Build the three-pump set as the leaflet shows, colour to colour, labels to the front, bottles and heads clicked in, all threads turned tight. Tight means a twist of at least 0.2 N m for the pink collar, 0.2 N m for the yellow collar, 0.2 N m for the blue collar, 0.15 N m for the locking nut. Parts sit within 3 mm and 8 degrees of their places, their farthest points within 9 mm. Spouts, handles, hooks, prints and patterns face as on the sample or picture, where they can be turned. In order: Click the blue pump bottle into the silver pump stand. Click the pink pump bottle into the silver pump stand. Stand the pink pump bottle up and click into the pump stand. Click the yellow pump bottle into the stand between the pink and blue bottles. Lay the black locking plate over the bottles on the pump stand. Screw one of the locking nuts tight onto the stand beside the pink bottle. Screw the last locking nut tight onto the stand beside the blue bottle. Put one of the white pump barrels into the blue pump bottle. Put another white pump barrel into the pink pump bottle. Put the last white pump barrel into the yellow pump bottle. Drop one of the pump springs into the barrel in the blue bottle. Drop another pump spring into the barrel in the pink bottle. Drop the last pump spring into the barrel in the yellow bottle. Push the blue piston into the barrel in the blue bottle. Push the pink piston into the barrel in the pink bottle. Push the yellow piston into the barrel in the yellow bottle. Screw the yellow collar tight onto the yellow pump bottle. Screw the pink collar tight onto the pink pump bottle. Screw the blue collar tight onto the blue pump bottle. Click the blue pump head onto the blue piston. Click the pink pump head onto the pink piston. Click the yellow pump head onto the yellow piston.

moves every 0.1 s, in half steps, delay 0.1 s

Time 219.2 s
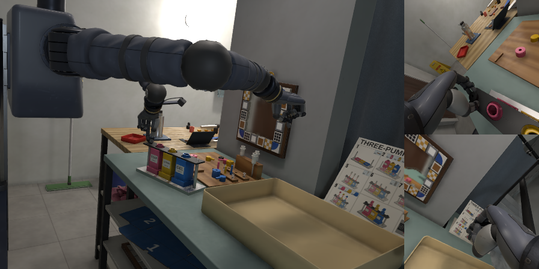C513 R575539501536590523577457548000t521544580i518547624m506544575r490540566l478539560e504501405 L460580562499600500521500402021t516471624i523436625m506435625r490460565l479461560e425499597

L498500501500600500500r500500497
L498500501500602500500i499505499m500505499r500500497l501499497e446464535
L499498503500602500500e427476545
L498498501500602500500t499487497r500500497l500500498e396514564
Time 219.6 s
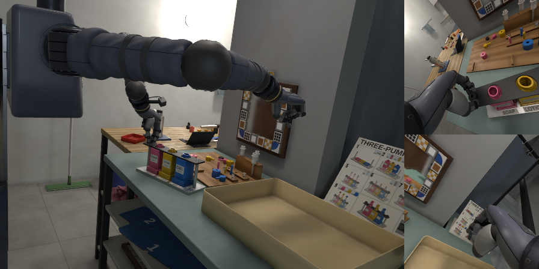C513 R574539501536590524577457548000t521544580i518547624m506544575r490540566l478539560e504501405 L460580562500600500449500414017t517469624i523437625m506436624r490460562l479461556e417491603

L498500501499602498500t499487496r500499497l500500498e378538564
L499500503497602499500e379532550
L499500503499602498500
L501502502499602498500t499489497m500505498r500499498l500499498
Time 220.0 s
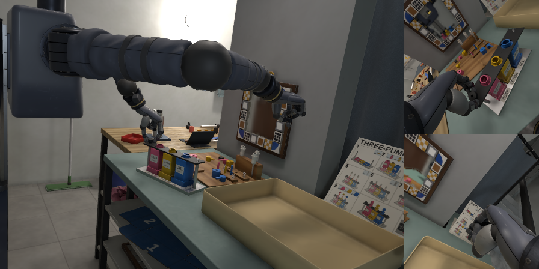C513 R574538501536590524577457548000t521544580i518547624m506544575r490540566l478539560e504501405 L460580562499600500404499472017t516469624i523437625m506436625r490459558l479460553e394496615

L503500501497596499500e490428489
Re499494498 L504498503497560499500
Lt499488496r499499499l500499499
hold
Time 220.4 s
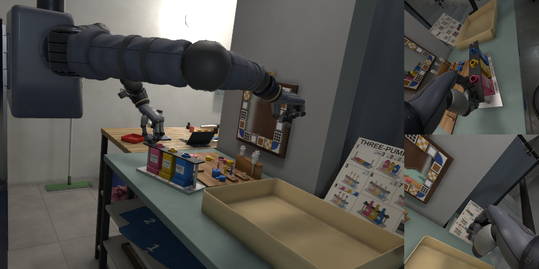C513 R574538501536590524577457548000t521544580i518547624m506544575r490540566l478539560e504501405 L460580562500600500406500535017t516469624i523438625m506436625r490458556l478460551e389485614

hold
L503500501500496500500t499491498i500504499m500503499
L503500501500488500500t500497500i500501500m500501500e486526507
L502500499500456500500t500501500i500499500m500499500
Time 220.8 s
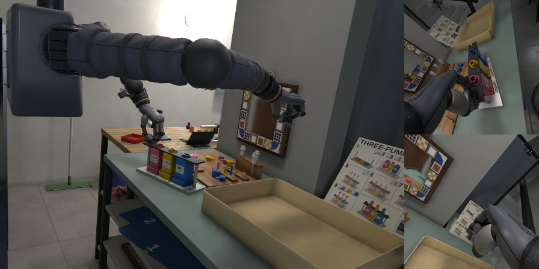C513 R574538501536590524577457548000t521544580i518547624m506544575r490540566l478539560e504500405 L460580562500600500407500535017t516469624i523438625m506436625r490458556l478459551e389485615

L501500502500422500500t500501500i500497500m500498500
L501500502500402500500t501502500i500496500m500496500
L501500502500396500500t501503500i500496500m500496500e560550489
L502500499502396499500
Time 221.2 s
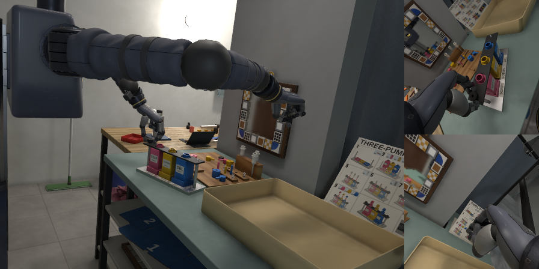C513 R574538501536590523577457548000t521544580i518547624m506544575r490540566l478539560e504501405 L460580563499600500401499487022t515472624i524435625m506434625r490458556l478459551e388499617

L504500498502396499500t500503500i500498500r500501504l501501504e597534465
L501500497501396502500t499502500i500498500l500501503e599526457
L500500500501396502500r500502507l501502506e589530454
L497500499503398501500l500500503e579524452
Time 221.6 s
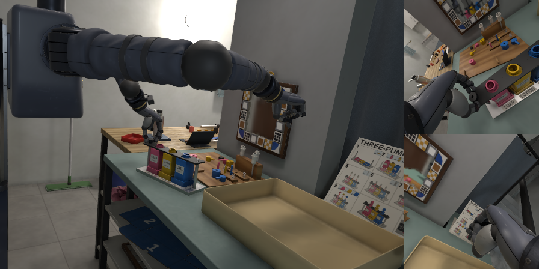C513 R575539501536590523577457548000t521544580i518547624m506544575r490540566l478539560e504501405 L460580562500600499438499422029t516475624i524432625m506431625r490458559l478460554e406506610

L497502499501398502500r500500504l500500503e577486448
L499502498501396502500r500500502l500500502e574454448
L502498499501400502500r500500502
Re500502500 L502496499501434502500e533472472
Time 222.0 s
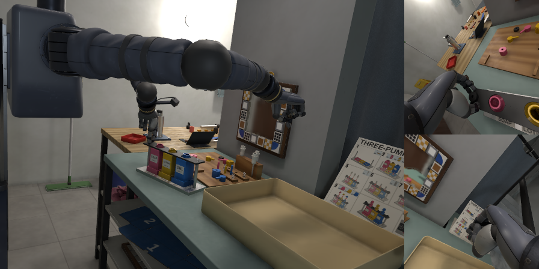C513 R574539501536590523577457548000t521544580i518547624m506544575r490540566l478539560e504501405 L460580563500600499509499400030t515476624i524431625m506431625r490459564l478460558e422505600

Lr500500501l501500501
hold
L496502500
L498500501500500500500
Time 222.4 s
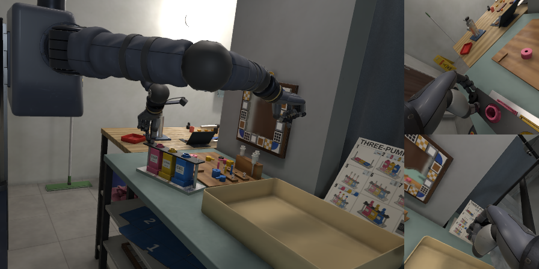C513 R575539501536590523577457548000t521544580i518547624m506544575r490540566l478539560e504501405 L461580562500600500538500407030t515476624i524431625m506431625r490460566l479461559e426501596

L500500500
Lt500495500i500504500m500504500
L499500498500504500500
L497502499500506500500t500495500i500504500m500505500
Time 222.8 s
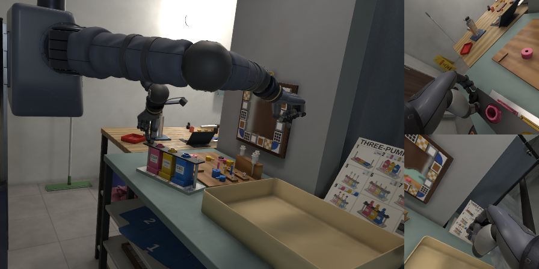C513 R575539501536590523577457548000t521544580i518547624m506544575r490540566l478539560e504501405 L460580563500600500538500407028t515475625i524432625m506432625r490460566l479461559e426501596

L498502501500506500500t500499500i500499500m499500500
L501500502500522500500t500495499i500501500m500501500r500500499
L501500502500560500500t500490497i499503499m500503498r500500497l500500498
L498500501500590500500t501486496i499506499m500506498e477464517
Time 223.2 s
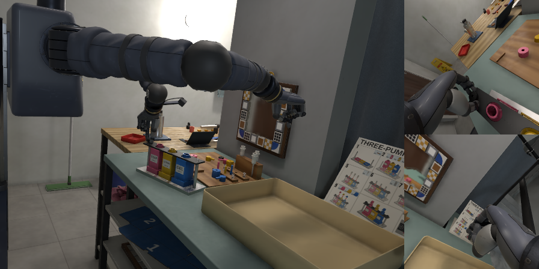C513 R574538501536590524577457548000t521544580i518547624m506544575r490540566l478539560e504501405 L460580562500600500533500405022t515471625i524434625m506435625r490460566l479461559e426501597

Re499494498 L498498501500600500500r500500497l501500497
L499498503500602500500t500487496i500505499m500506498r500500497
L499500503499602498500l501499498
L499500503499602498500r500500497l500500498e410498556
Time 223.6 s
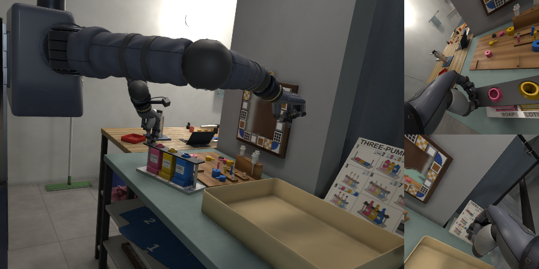C513 R574538501536590524577457548000t521544580i518547624m506544575r490540566l478539560e504500405 L460580562499600500460500408017t516469624i523437625m506436625r490460562l479460556e419493601

L501500502500602500500l500500498e386524567
L501498502500602500500t499487496r500499497l500500498e374536561
L499498503499602498500e386520541
L501500502499604498500r500499498l500499498
